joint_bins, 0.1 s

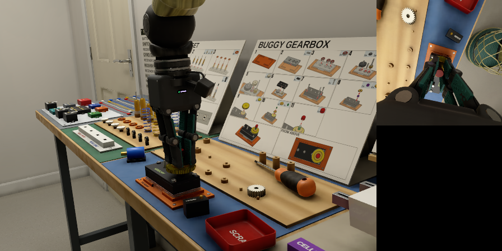R joints 119 25 40 108 -71 -50 -6, 698 -104 77, 0 -2 -100, -94 33 0, 14. Torso joints 709. Camera 213 -557 291, 73 64 -24, 65 -76 -6

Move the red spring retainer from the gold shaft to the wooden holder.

129 123 127 125 131 121 128 19 128
